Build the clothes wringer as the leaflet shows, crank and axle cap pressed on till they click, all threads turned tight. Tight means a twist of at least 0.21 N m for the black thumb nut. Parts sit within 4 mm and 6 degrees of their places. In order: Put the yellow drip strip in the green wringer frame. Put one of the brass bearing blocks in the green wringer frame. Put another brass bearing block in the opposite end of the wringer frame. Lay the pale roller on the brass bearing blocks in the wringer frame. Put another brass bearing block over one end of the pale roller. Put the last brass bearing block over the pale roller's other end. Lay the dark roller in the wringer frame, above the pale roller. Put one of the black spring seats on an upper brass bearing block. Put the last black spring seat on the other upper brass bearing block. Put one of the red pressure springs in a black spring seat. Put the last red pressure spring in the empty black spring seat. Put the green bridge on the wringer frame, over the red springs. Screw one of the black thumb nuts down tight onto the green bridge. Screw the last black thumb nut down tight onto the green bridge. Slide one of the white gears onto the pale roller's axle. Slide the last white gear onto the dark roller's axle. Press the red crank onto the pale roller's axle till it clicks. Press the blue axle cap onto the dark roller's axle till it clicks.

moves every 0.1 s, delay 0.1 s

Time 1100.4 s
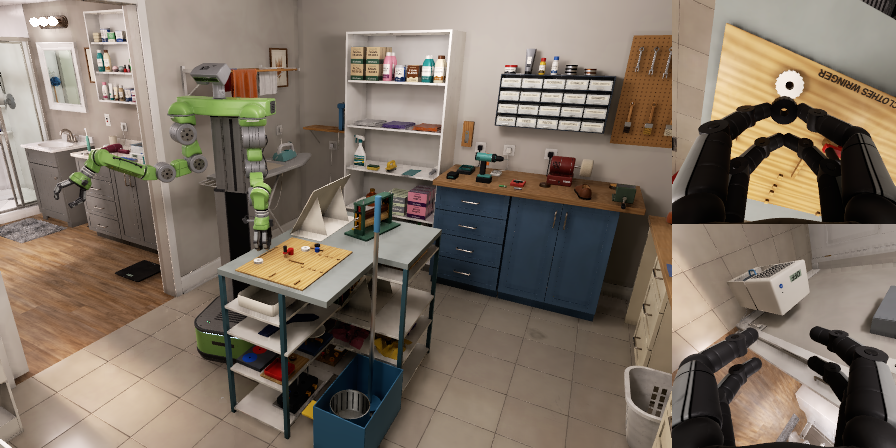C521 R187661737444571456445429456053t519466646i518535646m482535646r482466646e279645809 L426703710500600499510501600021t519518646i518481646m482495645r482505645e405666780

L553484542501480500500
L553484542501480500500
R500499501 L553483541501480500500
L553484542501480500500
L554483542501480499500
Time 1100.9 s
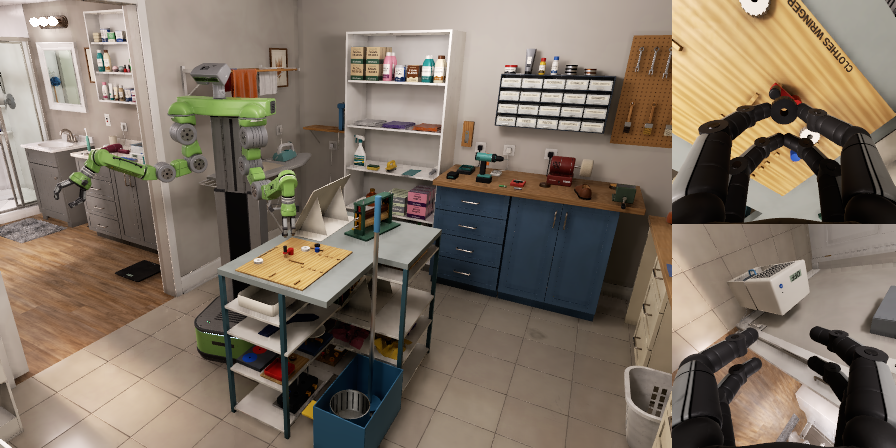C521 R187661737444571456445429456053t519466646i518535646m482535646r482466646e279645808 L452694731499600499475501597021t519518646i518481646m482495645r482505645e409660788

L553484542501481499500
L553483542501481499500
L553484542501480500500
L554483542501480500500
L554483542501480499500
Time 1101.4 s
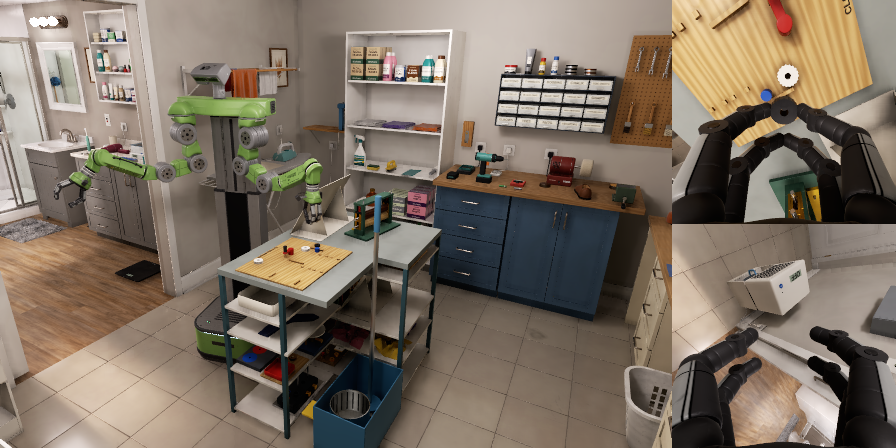C521 R187661737444571456445429456053t519466646i518535646m482535646r482466646e279645808 L479686752499600499443500582021t519518646i518481646m482495645r482505645e419651790

L553483542501480499500
L553483542501480499500
L553483543501481499500
L553483543500480499500
L553483542500480499500
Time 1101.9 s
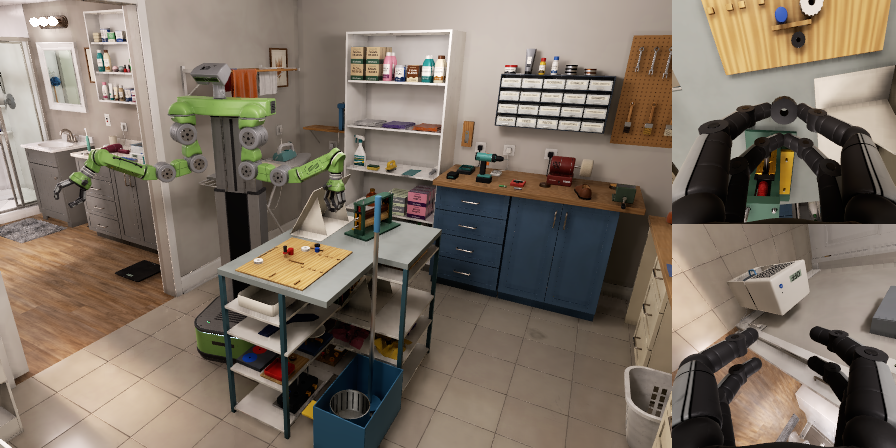C521 R187661736444571456445429456053t519466646i518535646m482535646r482466646e279645808 L506677773499600500418500558021t519518646i518481646m482495645r482505645e437642792

L553483542500480499500
L553483542501481499500
L551486542501481499500
L548490539500482499500
L537495531500486499500
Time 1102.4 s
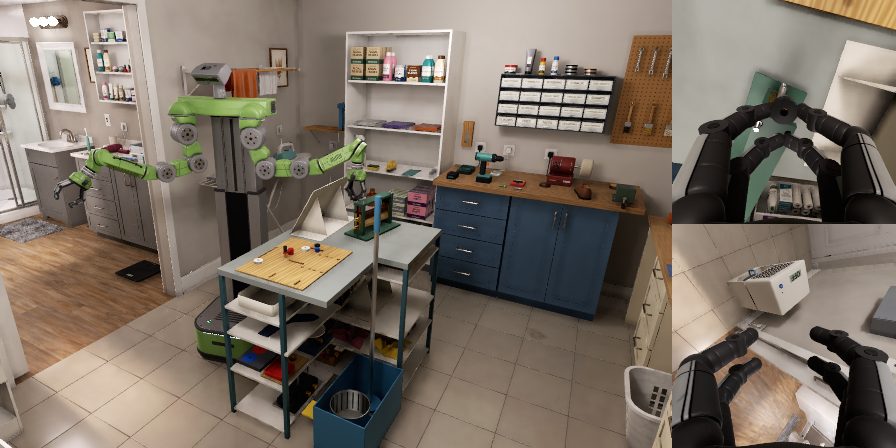C521 R187661737444571456445429456053t519466646i518535646m482535646r482466646e279645808 L530671792499600500405499530021t519518646i518481646m482495645r482505645e456635797

L524498520500491499500
L511499510
L502499504501498498500
Le493481499
L499499500500500499500
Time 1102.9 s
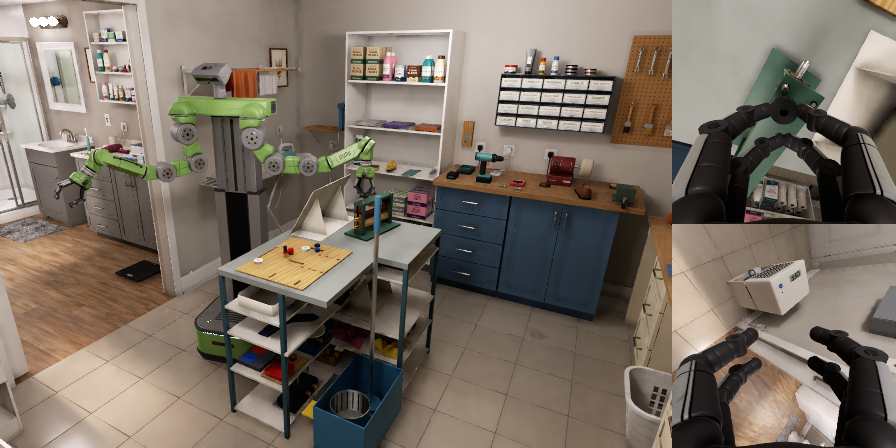C521 R187661737444570456445429456053t519466646i518535646m482535646r482466646e279645808 L538670799500600500402500519021t519518646i518481646m482495645r482505645e466633801

hold
hold
hold
hold
L498499500
L497499500
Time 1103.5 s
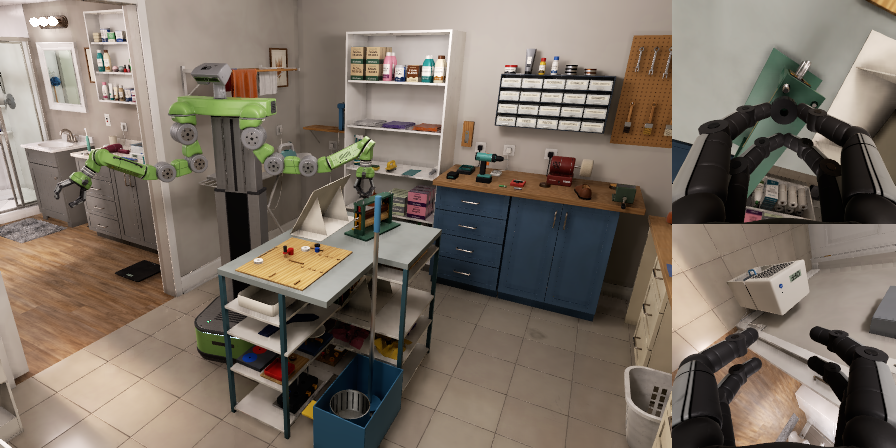C521 R188661737444570456445429456053t519466646i518535646m482535646r482466646e279645808 L539670799500600500402500519021t519518646i518481646m482495645r482505645e466633801

hold
hold
hold
L499500498
L498500495
L497502492
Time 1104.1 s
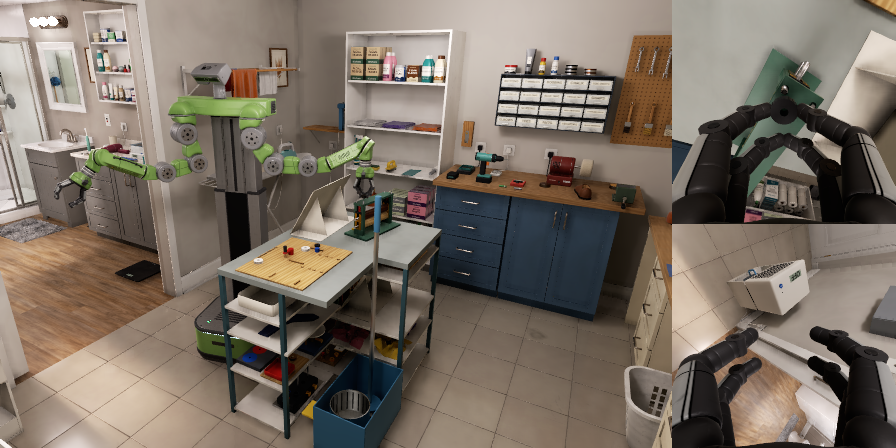C521 R188661737444570456445429456053t519466646i518535646m482535646r482466646e279645808 L538670798500600500402500519021t519518646i518481646m482495645r482505645e466634800

Re500501500 L496503492e497499496
L497505494e498499497
L498505498e499500499
L499505500499500501500
hold
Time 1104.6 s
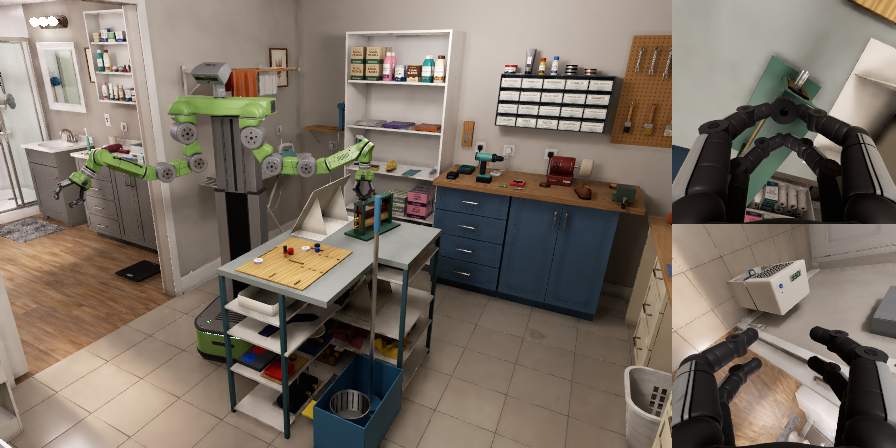C521 R187661737444571456445429456053t519466646i518535646m482535646r482466646e279645808 L537673795500600500402500519021t519518646i518481646m482495645r482505645e465634799

L499500501500500500500
hold
hold
L499502501
L499504501
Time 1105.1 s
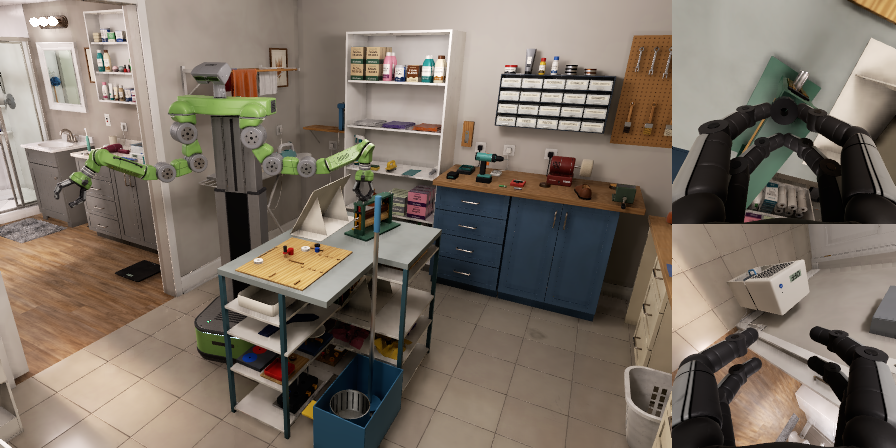C521 R187661737444570456445429456053t519466646i518535646m482535646r482466646e279645808 L537673795499600500402500519021t519518646i518481646m482495645r482505645e465634799

L499505501
L500505501500504500500
L502503499500524500500
L505500497499545500500
L506498495499557500500
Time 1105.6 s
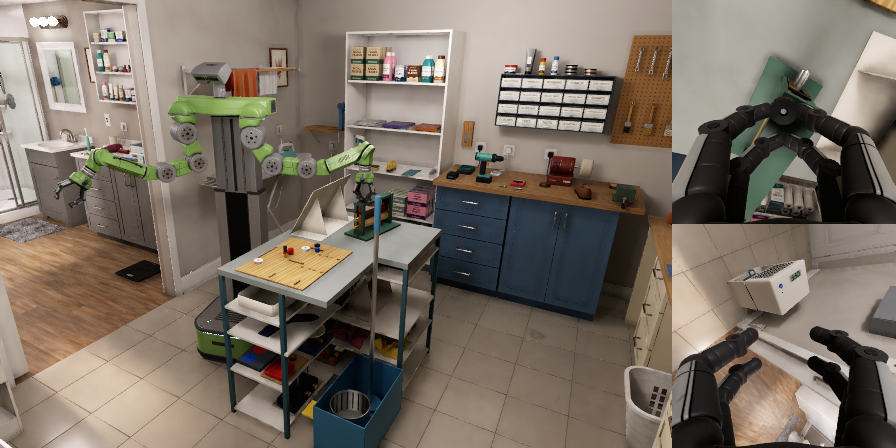C521 R188661737444570456445429456053t519466646i518535646m482535646r482466646e279645808 L538675795499600500408499540021t519518646i518481646m482495645r482505645e465634799

L505498494500560500500
L503498492500561499500
L502498491499561499500
L499499491499561500500
L498499491500560500500
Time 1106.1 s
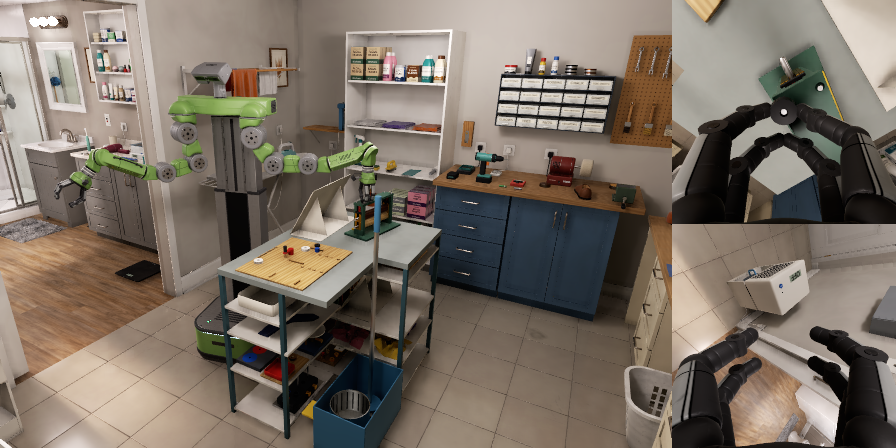C521 R188661737444570456445429456053t519466646i518535646m482535646r482466646e279645808 L541675791499600500479500598021t519518646i518481646m482495645r482505645e466629797

L496498491500560500500
L494498492500561500500
L492499493499561500500
L491498495499560500500
L490498497500560500500
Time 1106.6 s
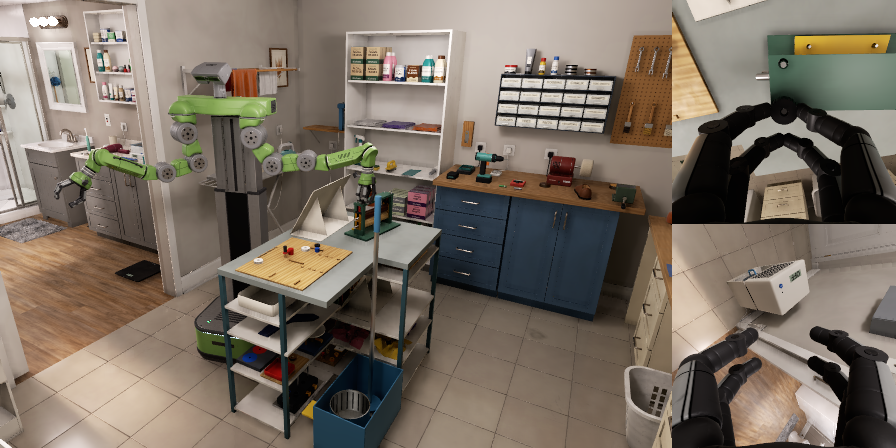C521 R188661737444570456445429456053t519466646i518535646m482535646r482466646e279645808 L539676787499600500582500557021t519518646i518481646m482495645r482505645e463624795

L489499498500560500500e491502499
L489499501500560500500e492505500
L489499503500560500500e493506501
Re500500500 L490498505500560500500e492500502
L491498506500559500500e494501503
